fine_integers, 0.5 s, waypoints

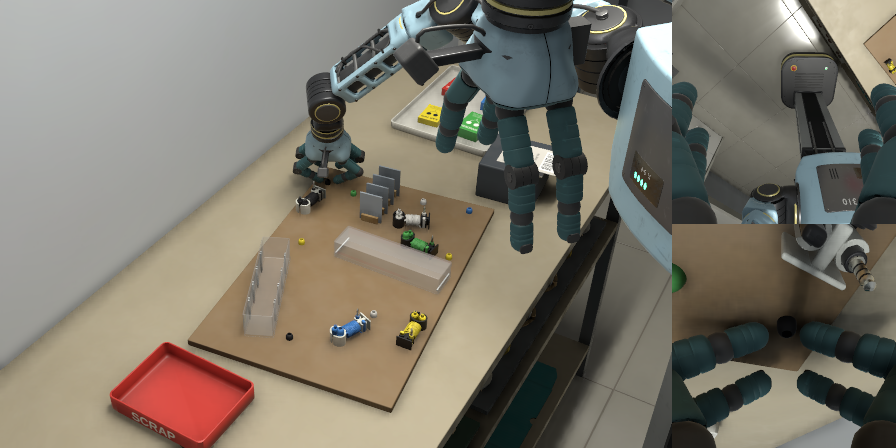R 311 -692 11, -12 -27 -96, 91 -41 0, 17, tips 19 -16 109, 19 17 109, -19 16 109, -19 -16 109. L 462 197 634, 0 0 -100, 0 -100 0, 112, tips 19 66 131, 19 -66 131, -19 -66 131, -19 66 131. Base. Camera 766 705 1040, -25 -75 -61, -95 32 0
31081,-69230,1134,24839,15998,-3681,1675,1853,-1623,10864,1857,1672,10866,-1857,1618,10871,-1857,-1618,10871,46219,19702,63424,-31409,-2,-7,11170,1857,6608,13105,1857,-6611,13103,-1857,-6610,13103,-1857,6611,13102,0,0,0

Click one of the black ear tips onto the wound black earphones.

31149,-69184,918,24848,16008,-3685,213,1852,-850,10914,1857,861,10915,-1857,772,10912,-1857,-772,10912,46248,19670,63430,-31410,-2,-3,11170,1857,6608,13105,1857,-6611,13103,-1857,-6610,13103,-1857,6611,13102,17,-7,4
